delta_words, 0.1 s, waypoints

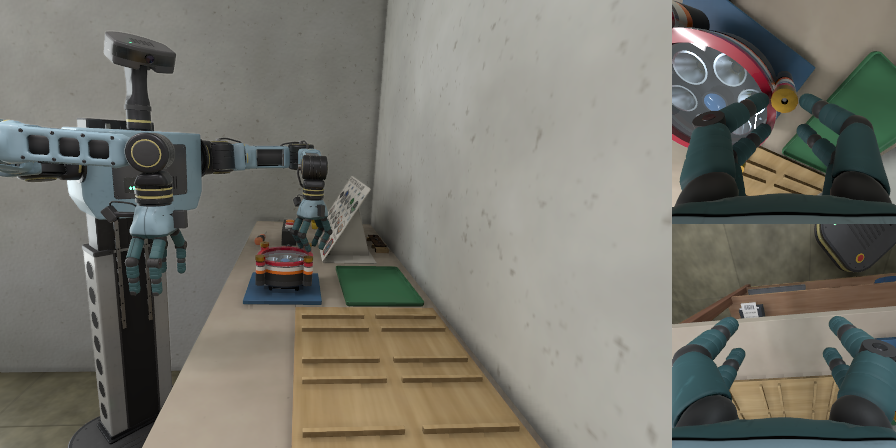R -307 260 634, 1 100 -1, -1 1 100, 87, tips 19 -52 131, 19 52 131, -19 52 131, -19 -52 131. L -55 301 1024, 0 100 0, 78 0 62, 28, tips 18 22 131, 19 -22 131, -19 -22 131, -19 22 131. Base. Camera 422, 1 23 97, 100 -5 0

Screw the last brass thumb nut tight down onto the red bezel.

R right 0 tipaway 0 close 1t500500500i500500500m500500500r500500500 L right 1 up 1 ccw 3 close 8t500497500i500504500m500506500r500496500 B500500500
